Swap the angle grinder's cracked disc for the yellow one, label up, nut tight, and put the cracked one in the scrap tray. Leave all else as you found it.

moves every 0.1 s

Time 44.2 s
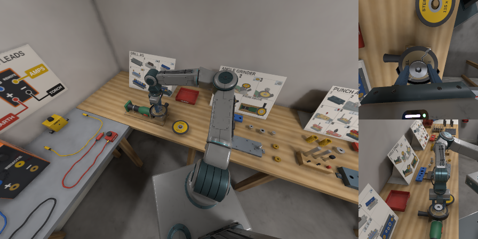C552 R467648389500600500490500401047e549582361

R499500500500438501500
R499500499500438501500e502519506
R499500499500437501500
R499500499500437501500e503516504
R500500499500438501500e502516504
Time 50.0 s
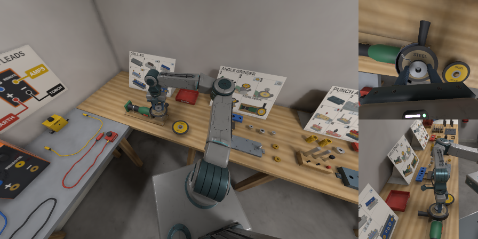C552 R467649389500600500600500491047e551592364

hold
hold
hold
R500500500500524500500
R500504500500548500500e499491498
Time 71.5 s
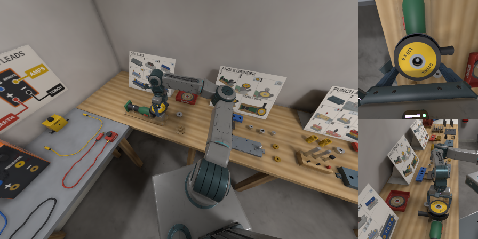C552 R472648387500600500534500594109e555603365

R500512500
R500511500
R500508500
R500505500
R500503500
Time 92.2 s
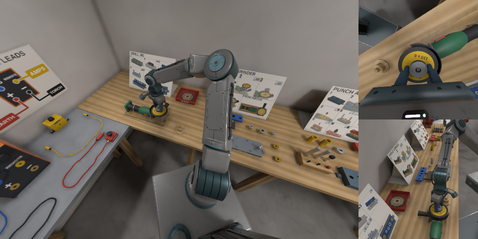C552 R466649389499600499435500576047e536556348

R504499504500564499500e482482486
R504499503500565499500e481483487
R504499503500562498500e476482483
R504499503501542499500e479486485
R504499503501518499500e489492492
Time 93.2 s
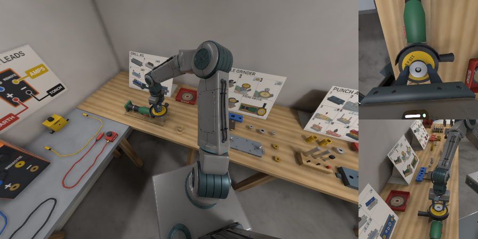C552 R466649388499600499534501594047e525547341

hold
R500500500500500500500
hold
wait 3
R502499501501475499510e499499499
R504499502501451499500
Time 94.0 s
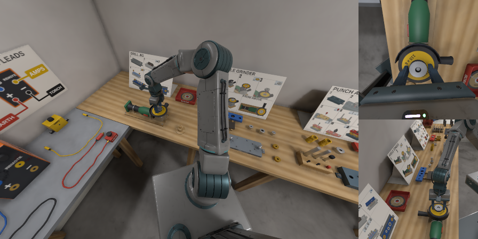C552 R466649389500600500513500599057e525547341

R504499502501439499500
R502500502500438500500e518513513
R500501500500436500500
R499500500500436500500e519516514
R500500499500436500500
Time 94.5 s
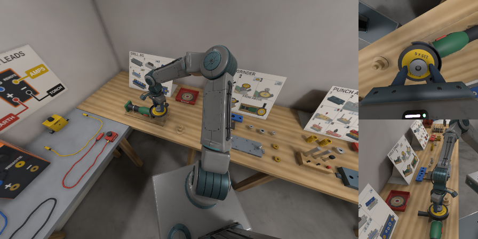C552 R467649389500600500417500557057e533552346

R501500500500437500500e518518513
R501501500500437500500
R500500500500436500500e515520513
R500500500500436500500
R500500500500436500500e513522513
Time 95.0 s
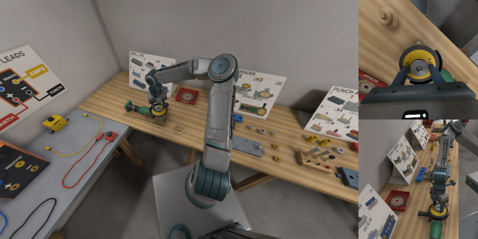C552 R467649389500600500413500450057e541561352

R500500500500437500500
R499500500500437500500e511522511
R500500500500436500500
R500501500500436500500e509521510
R500500500500436500500
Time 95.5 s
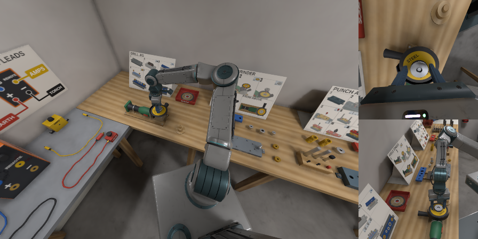C552 R467649389500600500507500400057e546572357

R500501500500436500500e507521509
R500500500500436500500
R500500499500437500500e506520507
R500500499500437500500
R500501500500439501500e504518506
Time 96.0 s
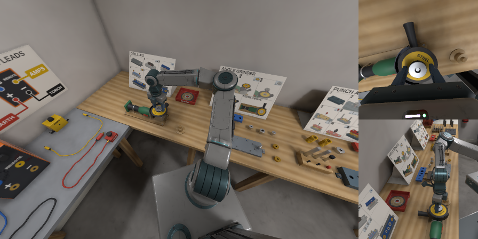C552 R467649389501600500593499462057e549582361

R499500500500458501500
R500500500500485500460
R500500500500519500460e499494498
R500500500500546500460e498489496
R502500500500561499490
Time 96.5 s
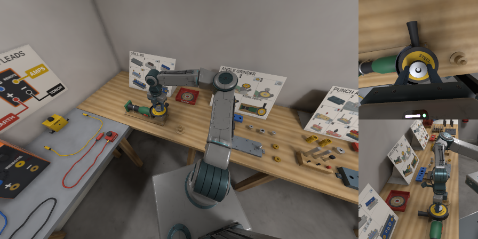C552 R467649389500600500586500449047e549582361

R501500500500564499490e495482494
R501500500500565499490
R501499501500565499500e494481493
R500499501500564499500
R500499502500564500500e492481492
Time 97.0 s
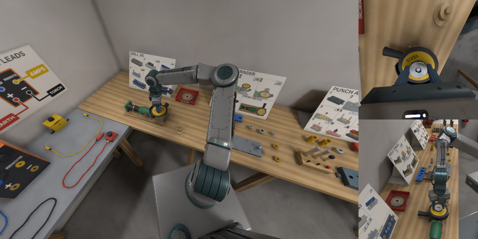C552 R467650389500600500491500400047e547573358

R500499502500564500500
R500499503500564500500e490481490
R500499503500564500500
R501499504500565500500e488481490
R501499504500565500500e487480489
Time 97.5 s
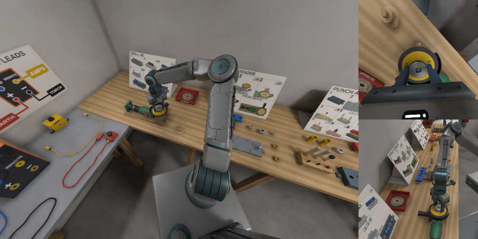C552 R467650389500600499407500464047e541563353

R502499505500564500500e486481489
R502499505501564499500e485481487
R503499505501565499500e484481487
R503499505501565499500e483481486
R504499505501565498500e482482486
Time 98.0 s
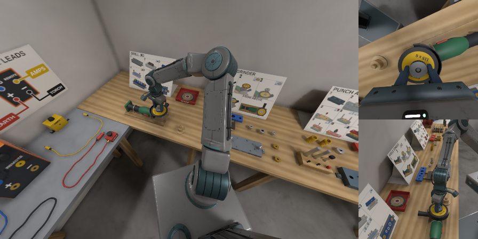C552 R466650389499600499427500569047e534554347

R504499505501564498500e481484486
R505499504501564498500e481485486
R505499504500565498500e481486487
R505499504500562498500e479486486
R505498503500542498500e483490489
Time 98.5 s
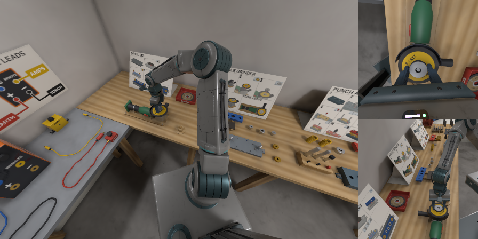C552 R466650389499600500527500596047e525547341

R505498503500518499500e492495493
R505498503500504499500e498498497
hold
R505498503500498499510
R504499502500479499500
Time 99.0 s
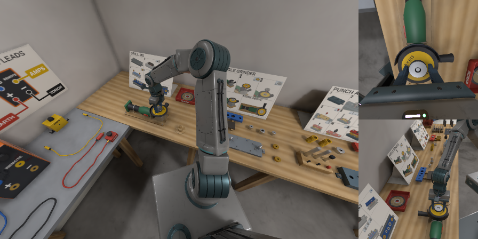C552 R467650389500600500531500595057e522545339

R502499500500457499500e511506508
R497500497500443500500
R497501498500440500500e517512512
R499500499500439500500
R500500500500440500500e517514513
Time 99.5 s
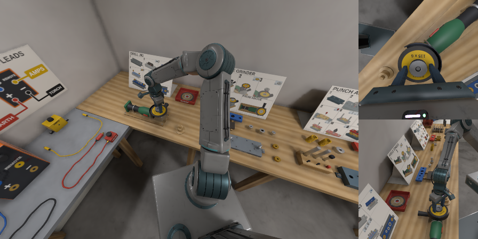C552 R466650388500600500437500578057e529550344

R499500500500440500500
R500501500500440500500e517516513
R501500500500440500500
R501500500500441500500e516518512
R500500500500441500500
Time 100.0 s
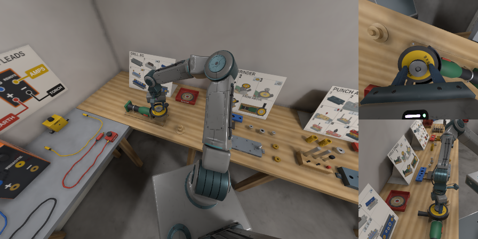C552 R466650389500600500401500484057e537558350

R499501500500440500500e514520512
R500500500500440500500
R501500500500440500500e513520511
R501500500500440500500
R500500500500440500500e510520510
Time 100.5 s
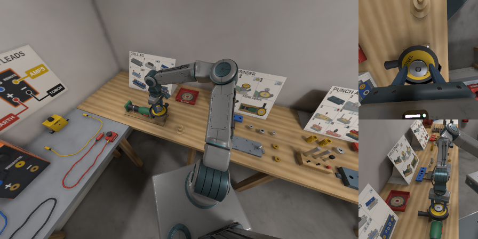C552 R466650389500600500465500406057e544568355

R500500500500441500500
R500500500500440500500e508520509
R500500500500440500500
R499501500500440500500e506520508
R499500499500440500500
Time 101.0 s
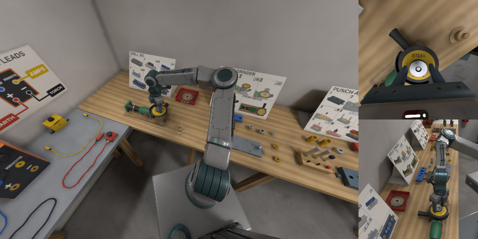C552 R466650389500600500564500423057e547577360

R500500499500440500500e505520507
R501500500500440500500
R500501500500440500500
R499500500500440501500e503516505
R499500499500443501500
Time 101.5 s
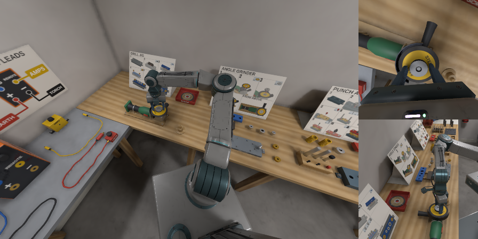C552 R466650389500600500598500518057e549585363

R500500500500461500500
R500500500500486500460
R499500500500519500460e500497499
R499500499500545500490e499493498
R499500500500559500490
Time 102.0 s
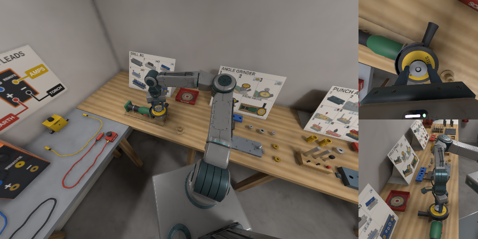C552 R466650389500600500600500502047e549586363

R499500500500562500490e497484495
R499500500500563500500
R499500500500562500500e495483494
R499500500500562499500
R499500500500562499500e493482493
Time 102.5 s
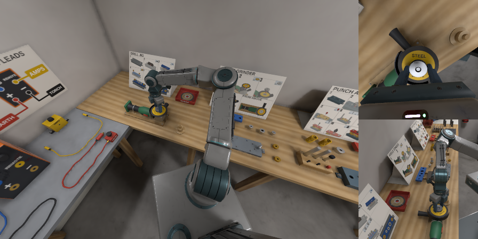C552 R466650389500600500548500412047e547577360

R499500500500562499500
R499500500500562500500e493482493
R499500500500562500500
R499500500500562500500e491481491
R499499500500562500500
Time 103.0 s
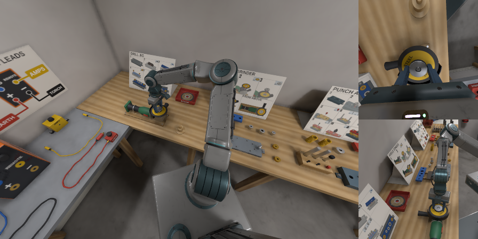C552 R466650389500600500445500417047e543568356

R499499500500563500500e489481490
R499499500500563500500
R499499500500562500500e487482489
R500499500500562500500
R500499500500562500500e485483488
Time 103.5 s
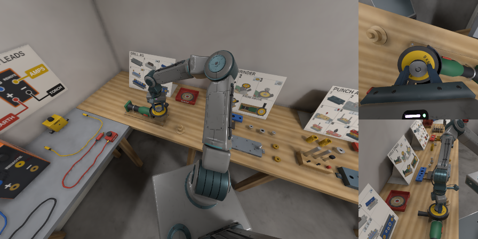C552 R466650389500600500401500511047e537558350

R500499500500562500500
R500499500500562500500e483484488
R500499500500562499500
R500499501500562499500e483487489
R500499501500562499500
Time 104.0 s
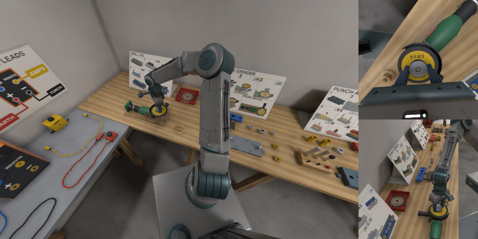C552 R466650389500600500463500593047e529550344

R500499501500561500500
R500499501500554500490e486490490
R500499501500543500490
R501499501500526500490
Re493496495
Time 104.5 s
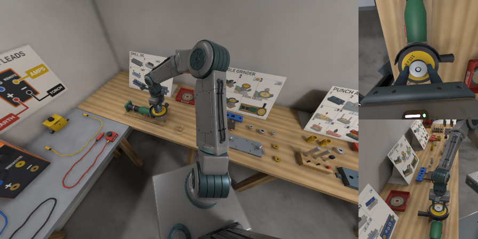C552 R466650389500600500533500594047e522546339

hold
hold
hold
hold
R501500501500506500500e495498496
R501500501500511500500e489495493
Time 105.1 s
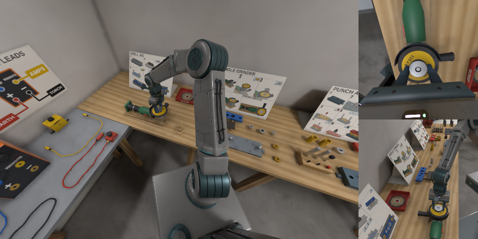C552 R466650388500600500538500593047e520545338

R500500501500514500500e486494491
R500500501501514500500
R501499501501510500500e491497494
R501499501500505499500
hold
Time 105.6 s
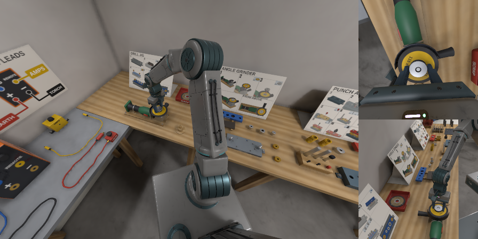C552 R466650389500600500550500587047e516543335

R501499501500502500500
hold
hold
R501499501500501500523
hold
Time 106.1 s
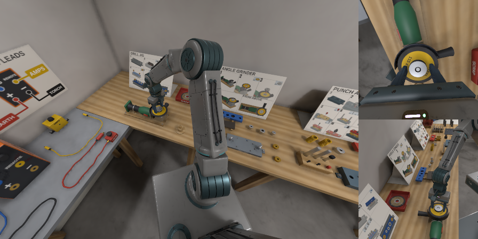C552 R466650389500600500551500586070e515543335

hold
hold
R499499499
R499490499e496495493
R500477500500500500540e495489486
R500463500e499486482
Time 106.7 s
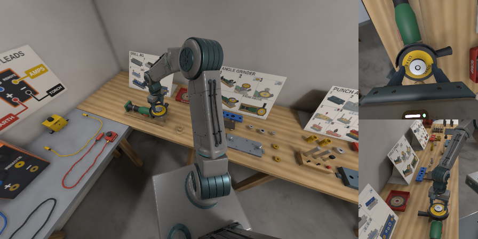C552 R466646389500600500551500586072e514541332

R500457500e503487482
R500465500e504490486
R500477500e502494492
R500490500e501497497
R500496500e501499499
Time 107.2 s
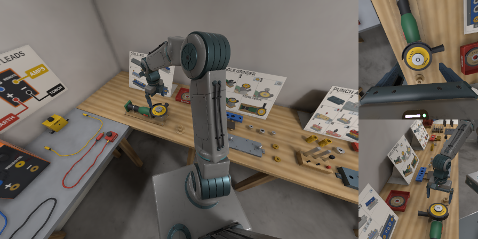C552 R466631389500600500551500586110e516536326

hold
hold
R501500501
hold
hold
hold
